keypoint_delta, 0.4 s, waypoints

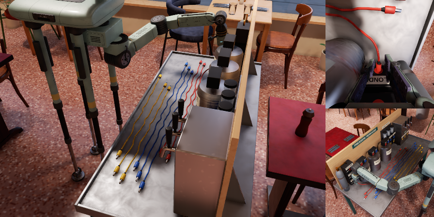R 375 823 1571, 20 98 -4, 29 -2 96, 25. Base. Camera 922, 0 62 79, 100 0 0

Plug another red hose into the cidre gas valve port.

R469495509519501520485499524 B500500500
